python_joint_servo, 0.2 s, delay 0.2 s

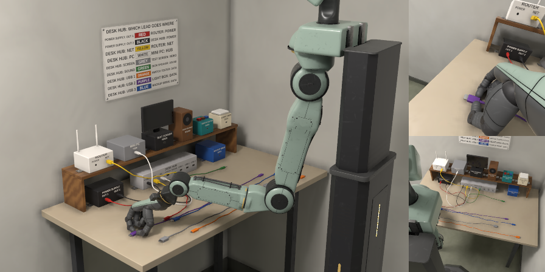R joints -28 5 95 -8 -58 46, 588 279 776, 7 37 -93, 99 -15 1, 2, tips 23 40 127, 25 71 130, 8 52 83, -13 48 74. Torso joints 645. Base. Camera -691 1602 1760, 56 -76 -32, -81 -59 0
arm.servo_j([-0.487, 0.090, 1.655, -0.145, -1.008, 0.799])
arm.gripper.move(0.002)
arm.move_thumb(0.023, 0.040, 0.127)
arm.move_index(0.025, 0.071, 0.130)
arm.move_middle(0.008, 0.052, 0.083)
arm.move_ring(-0.013, 0.048, 0.074)
torso.move(0.645)
base.move(0.000, 0.000, 0.000)

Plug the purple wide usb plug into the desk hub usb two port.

arm.servo_j([-0.486, 0.094, 1.714, -0.141, -1.069, 0.788])
arm.gripper.move(0.000)
arm.move_thumb(0.025, 0.054, 0.121)
arm.move_index(0.027, 0.056, 0.122)
arm.move_middle(0.008, 0.052, 0.077)
arm.move_ring(-0.013, 0.050, 0.069)
